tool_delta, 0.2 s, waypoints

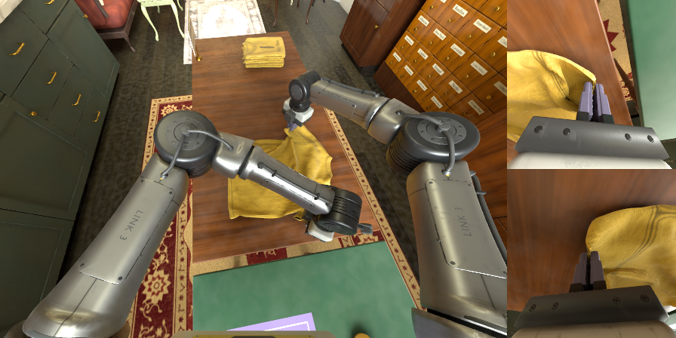R 154 524 446, 0 100 0, 65 0 -76, 3. L 179 526 73, 0 100 0, -42 0 -91, 4. Base. Head 0 64. Camera 575, 0 90 44, 100 0 0

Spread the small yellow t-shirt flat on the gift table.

R505497491500500509497 L503500491500500496496 B500500500
